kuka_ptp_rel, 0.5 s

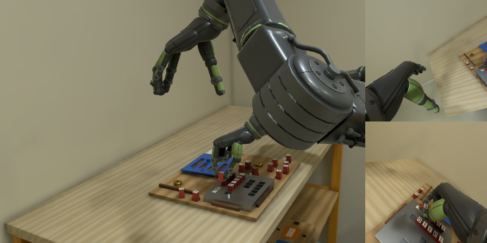R joints 77 30 -90 120 29 -74 91, 470 7 85, 17 23 -96, 97 15 20, 2, tips 15 35 124, 16 58 125, 6 45 62, -10 42 56, -22 42 51. L joints 117 58 -73 109 -93 100 -130, 442 253 369, 0 0 -100, -100 0 0, 96, tips 15 12 123, 21 -106 124, 4 -106 125, -13 -107 122, -28 -104 102. Torso joints 419. Base. Camera 147 936 515, 40 -87 -27, -91 -41 -5

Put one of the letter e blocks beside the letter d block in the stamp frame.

R: PTP_REL {A1 -5.76, A2 -6.37, A3 -2.90, A4 2.77, A5 -11.74, A6 -17.35, A7 16.01}
R: GRIP(0.0)
L: PTP_REL {A1 -0.17, A2 0.02, A3 -0.09, A4 0.27, A5 -0.13, A6 -0.16, A7 0.21}
SET_torso({t1 1.9})
